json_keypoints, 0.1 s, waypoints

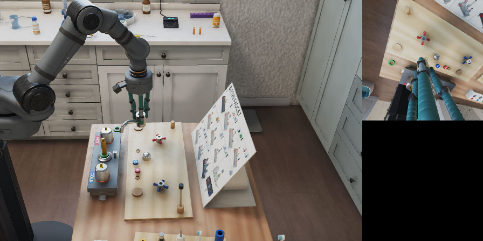R 507 91 159, 2 1 -100, 92 -39 1, 36. Base. Camera 532 -1168 1093, 9 79 -60, 100 -8 4
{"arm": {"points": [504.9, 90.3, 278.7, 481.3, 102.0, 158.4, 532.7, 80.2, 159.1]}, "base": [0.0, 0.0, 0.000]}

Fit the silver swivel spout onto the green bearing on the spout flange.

{"arm": {"points": [466.0, 58.8, 293.7, 447.5, 72.9, 173.6, 486.0, 45.0, 173.9]}, "base": [-0.5, 0.0, 0.000]}
